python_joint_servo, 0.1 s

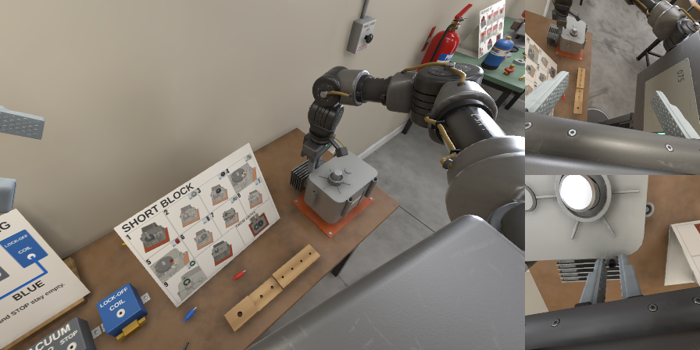R joints 76 49 -96 75 -72 -4 94, 541 -448 173, 0 1 -100, -36 93 1, 18. L joints 96 39 -38 132 -65 34 -46, 332 68 664, -13 -81 -57, -97 -3 26, 110. Torso joints 913. Base. Camera 118 -36 805, 57 -30 -77, -47 -88 0
right.servo_j([1.332, 0.861, -1.667, 1.307, -1.257, -0.071, 1.649])
right.gripper.move(0.018)
left.servo_j([1.672, 0.675, -0.662, 2.300, -1.130, 0.600, -0.811])
left.gripper.move(0.110)
torso.move(0.913)
base.move(0.000, 0.000, 0.000)

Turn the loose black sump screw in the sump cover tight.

right.servo_j([1.368, 0.857, -1.736, 1.316, -1.225, -0.042, 1.151])
